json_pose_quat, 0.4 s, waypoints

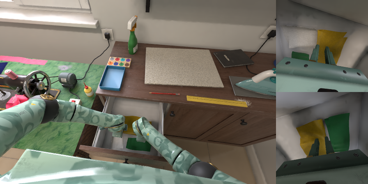R 344 16 621, 15 -1 -99, -99 1 -15, 20. L 353 146 618, 17 2 -98, 98 0 17, 20. Base. Head 8 56. Camera 127 10 1389, 55 8 -83, 14 -99 0
{"right": {"position": [0.344, 0.016, 0.621], "rotation": [0.050, -0.703, 0.707, -0.054], "gripper": 0.020}, "left": {"position": [0.353, 0.146, 0.618], "rotation": [0.055, 0.702, 0.707, 0.068], "gripper": 0.020}, "base": [0.000, 0.000, 0.000], "head": [0.140, 0.977]}

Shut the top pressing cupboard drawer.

{"right": {"position": [0.333, 0.016, 0.646], "rotation": [0.049, -0.703, 0.707, -0.054]}, "left": {"position": [0.341, 0.146, 0.644]}, "head": [0.141, 0.977]}
